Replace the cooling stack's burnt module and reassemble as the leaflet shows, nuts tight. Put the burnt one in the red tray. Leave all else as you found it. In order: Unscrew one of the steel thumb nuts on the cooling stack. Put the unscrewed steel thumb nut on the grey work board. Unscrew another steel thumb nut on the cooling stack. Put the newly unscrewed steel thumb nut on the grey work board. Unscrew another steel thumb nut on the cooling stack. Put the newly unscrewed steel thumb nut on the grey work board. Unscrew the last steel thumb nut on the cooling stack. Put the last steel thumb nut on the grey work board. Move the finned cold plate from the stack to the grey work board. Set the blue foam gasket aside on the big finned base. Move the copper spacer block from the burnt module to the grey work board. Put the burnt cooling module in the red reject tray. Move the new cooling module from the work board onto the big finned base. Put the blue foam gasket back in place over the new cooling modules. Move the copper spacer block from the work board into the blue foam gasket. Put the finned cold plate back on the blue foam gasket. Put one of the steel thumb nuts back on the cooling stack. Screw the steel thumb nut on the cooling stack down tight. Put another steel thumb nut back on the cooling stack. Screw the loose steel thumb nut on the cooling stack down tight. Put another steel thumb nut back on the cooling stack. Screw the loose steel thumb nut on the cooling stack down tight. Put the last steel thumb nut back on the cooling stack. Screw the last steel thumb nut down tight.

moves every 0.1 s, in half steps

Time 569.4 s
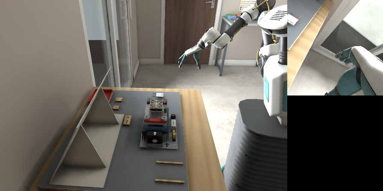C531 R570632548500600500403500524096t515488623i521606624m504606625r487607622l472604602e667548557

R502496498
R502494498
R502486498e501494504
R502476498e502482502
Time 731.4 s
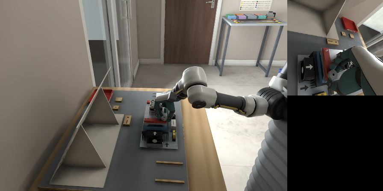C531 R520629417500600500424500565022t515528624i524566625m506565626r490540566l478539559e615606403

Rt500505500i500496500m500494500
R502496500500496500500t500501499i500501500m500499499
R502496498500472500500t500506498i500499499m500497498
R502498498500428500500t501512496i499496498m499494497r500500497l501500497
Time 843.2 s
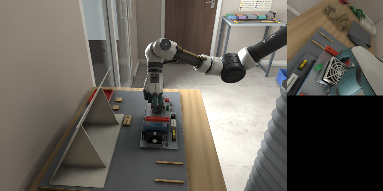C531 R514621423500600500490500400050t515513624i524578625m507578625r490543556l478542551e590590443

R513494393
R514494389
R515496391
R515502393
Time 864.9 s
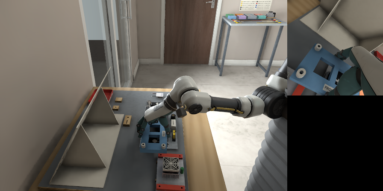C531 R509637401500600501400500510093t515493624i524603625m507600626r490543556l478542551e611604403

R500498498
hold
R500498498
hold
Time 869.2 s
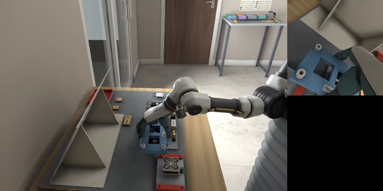C531 R509638401500600500400500510096t515490624i524604625m507601626r490543556l478542551e611604403

hold
Rt500499500m500502500
hold
hold
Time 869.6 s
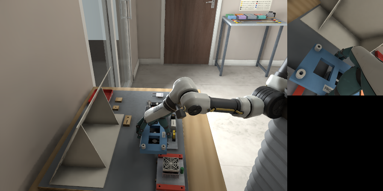C531 R509639401500600500400500510096t515488623i524605624m507604626r490543556l478542551e611604403

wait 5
Rt500501500
R502492500
R502478500
R502462500
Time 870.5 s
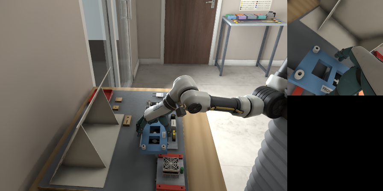C531 R509636401500600501400500510096t515489623i524605624m507604626r490543556l478542551e611604403

R502446502t500498500m500501500r500499501l500499501
R504440509500502500500r500500503
R506452529m500502499r500499504l501498505
R509470553r500500505l501499504
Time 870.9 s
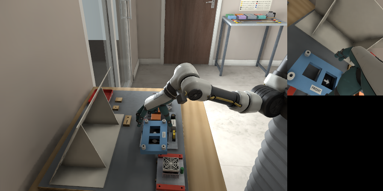C531 R509627404500600500401500510096t515488623i524605624m507605626r490542559l478540553e609603404

R511486577r500498505l501498504
R513494593i500501500r500500503l501498503
R512498602m500501500r500500502l501499503
R514496599r500500502
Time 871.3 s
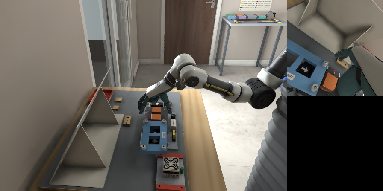C531 R511626425500600500401500510096t515488623i524607624m507606625r490541564l479538558e609606421

R513496593
R510498582l500501501
R507506558r500499501
R507510533
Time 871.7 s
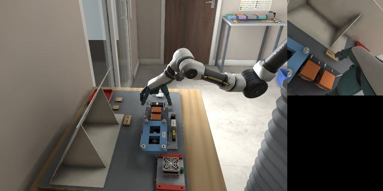C531 R513627440500600500401500510096t515488623i524606624m507606625r490541565l479539559e612605439

R505508515r500499501l500500501
hold
hold
R502500498t500503501i500499501m500499500
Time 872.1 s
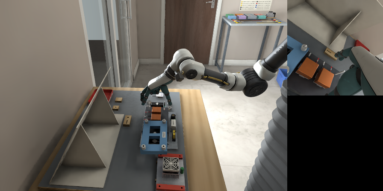C531 R513628442500600500401500510096t515488623i524606624m507606625r490540566l479539560e613605442

R502512498t500517501i500488501m500488500
R502526500t500516501i500487501
R502538500t500513500i500487500m500488500
R502542498t500510500i500488500m500488500
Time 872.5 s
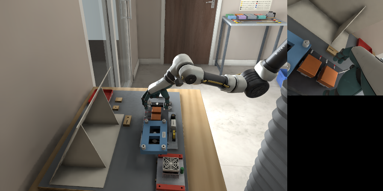C531 R513634442500600500401500510073t515504624i524591625m507593625r490540566l479539560e614606441

R502534498i500495500m500488500
R502522498i500494500m500495500
Rt500501500i500499500
Rt501509499i500494500m500497499r500500499l500500499
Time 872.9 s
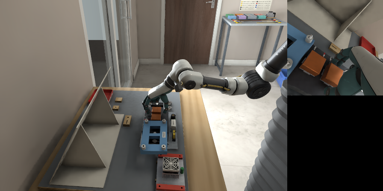C531 R513639442500600500401500510060t515510625i524585625m507585625r490540566l479539560e616607440

Rt501500500i500499500m500499500r500501500l501500500
Rt501513499i500492500m499492499r500501499l500500499
Rt500504500m500495500r500500501l501500500
Rt499511500i500488500m500488500
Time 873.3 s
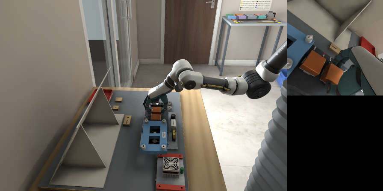C531 R513639442500600500401500510043t516520624i524577625m506579625r490540566l479539559e616607440

Rt499502500i500489500m500489500
Rt499498500i500495500m500490500
Rt500500499i500499500m500501500
Rt501517496i499495498m500497498r500500498l500500499
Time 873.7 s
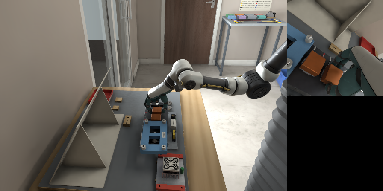C531 R513639442500600500401500510038t515519624i524572626m506572625r490540566l479539559e616607440

Rt503533491i498488497m499490496r500500497l500500498
Rt504540486i498482495m499483494l500500497
Rt504537487i498481495m499482494r500500497
Rt504537486i498479494m500480493r500500497l501501497
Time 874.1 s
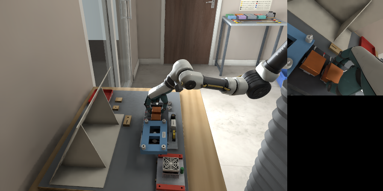C531 R513639442500600500401500510034t515523624i523572625m506572625r490540563l479539557e616607440

Rr500500497
Rr500500497l501501498
Rm499481493r500500497l500500498
hold
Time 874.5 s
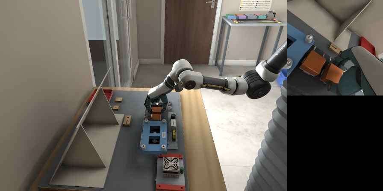C531 R513639442500600500401500510034t515523624i523571625m507572625r490540560l479540554e616607440

Rr500501497l500500498
hold
R502490498
R502482498r499501499l500501499
R502472498
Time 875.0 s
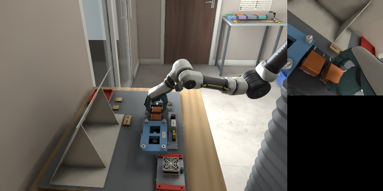C531 R513638442500600500401500510034t515523624i523571625m507572625r490541557l479540552e616607440

R502464498
R502458498t504538485r500502499l500501499
R502456500
R502460500
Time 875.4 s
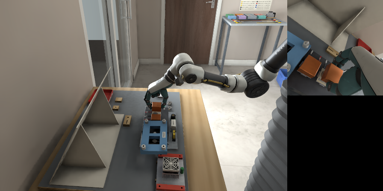C531 R513632442500600500401500510034t515523624i523571625m507572625r490542556l478541551e614606441

R502470498
R502480498
hold
hold
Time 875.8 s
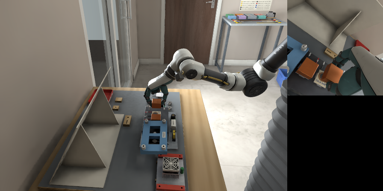C531 R513627442500600500401500510034t515523624i523571625m507572625r490543556l478542551e613605442

hold
R503482505
R503470514500502500500
R504468530
